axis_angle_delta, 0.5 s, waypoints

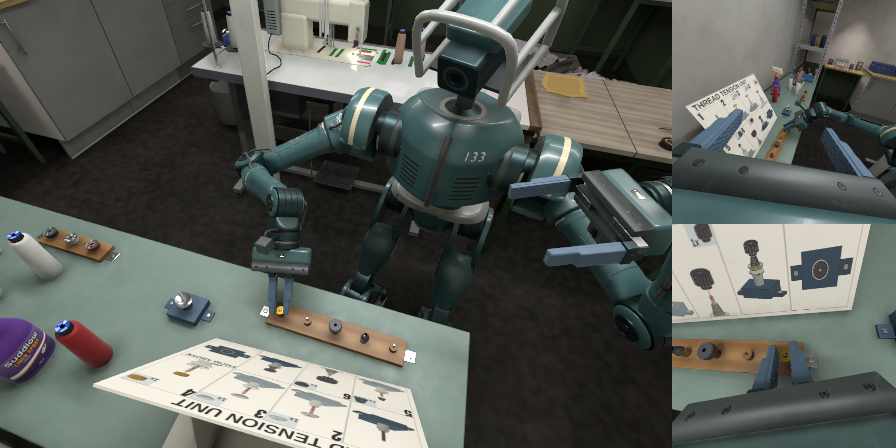R 521 -180 885, 65 28 -71, 40 -92 0, 16. L 398 159 1200, 45 -87 -20, -89 -44 -7, 110. Base. Camera 776 64 1509, -60 -30 -74, -46 89 2

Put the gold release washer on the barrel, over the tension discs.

right position: 0.3 -0.8 4.6; rotation: 0.00 0.00 -1.00 3.3; gripper: 1.4
base: 0.0 0.0 0.0
